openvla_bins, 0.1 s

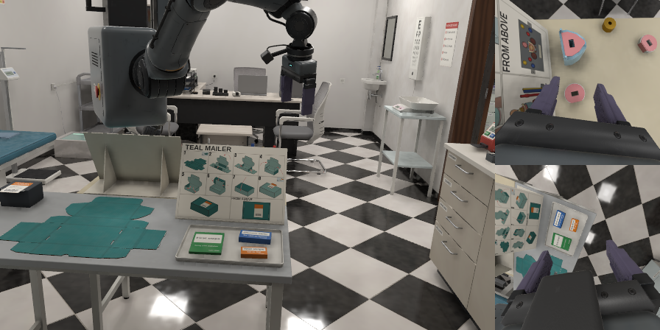R 130 -165 1154, -1 87 49, 44 45 -78, 94. L -562 3 2086, -55 73 40, 31 -26 91, 59. Base. Camera 681, 4 -96 -28

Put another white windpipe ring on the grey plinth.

128 128 128 128 128 128 255 128 133 130 128 128 128 159 128 128 128
